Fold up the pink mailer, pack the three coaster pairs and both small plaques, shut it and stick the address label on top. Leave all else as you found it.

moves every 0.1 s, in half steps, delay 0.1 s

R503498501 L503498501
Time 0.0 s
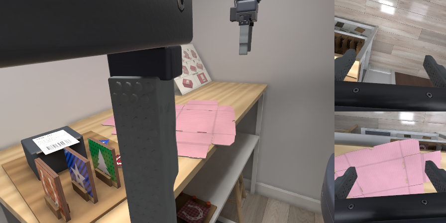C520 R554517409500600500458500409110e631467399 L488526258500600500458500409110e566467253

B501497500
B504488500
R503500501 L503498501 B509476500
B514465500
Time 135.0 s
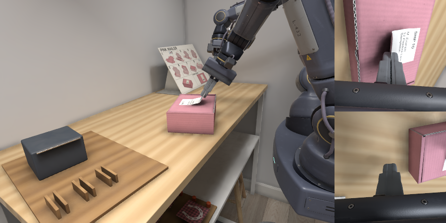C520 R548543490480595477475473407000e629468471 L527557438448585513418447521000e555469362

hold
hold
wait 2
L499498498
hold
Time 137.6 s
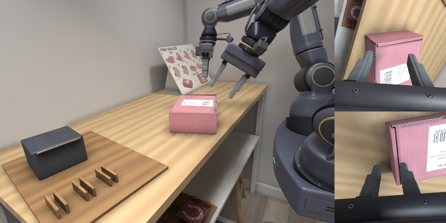C520 R532545468489599487474485404030e614469469 L534543399448584514418446521055e577467318

R447514423512498492500 L482488396
R447516423510500490500 L481488399
R448518421510498490500 L483488405
R448520421512498492500 L491492438
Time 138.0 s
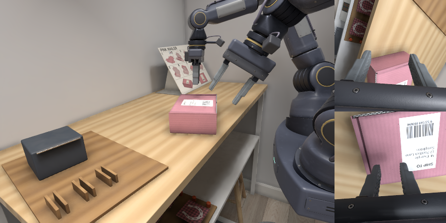C520 R520549451497600495475495403030e598471463 L530541378448584514418447521060e594476301

R454520430510498493500 L499496477
R472514456
R491504484502500499500
hold
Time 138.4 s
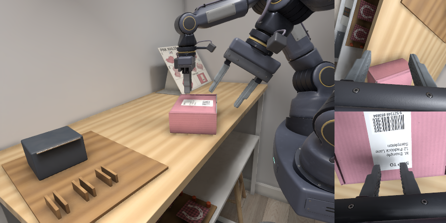C520 R514552441500600500475500403030e588474457 L529541375448585514418447521060e596477299

hold
hold
hold
R504498502 L504498502
hold
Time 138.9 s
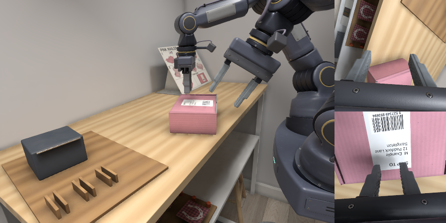C520 R514552441500600500475500403030e589474457 L529540376448585513418447521060e596477299

R504498502
hold
hold
hold
R496530498
